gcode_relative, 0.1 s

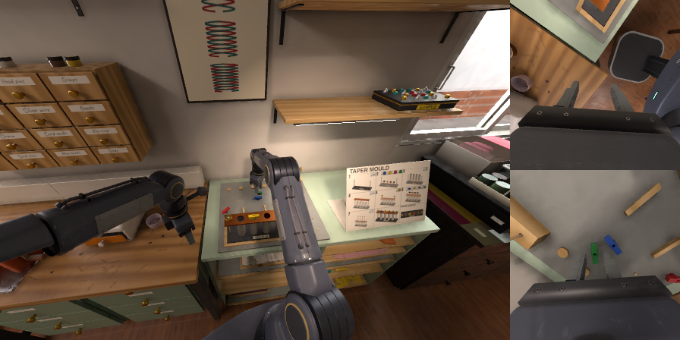R 626 -382 54, 0 0 -100, -54 84 0, 32. L 434 6 204, 0 0 -100, -99 -14 0, 60. Base. Camera 49 -42 738, 68 -37 -63, -48 -88 0

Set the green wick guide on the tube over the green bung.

T1 G91 G1 X-0.3 Y0.2 Z-4.5 A0.0 B0.1 C-0.2 S31.9
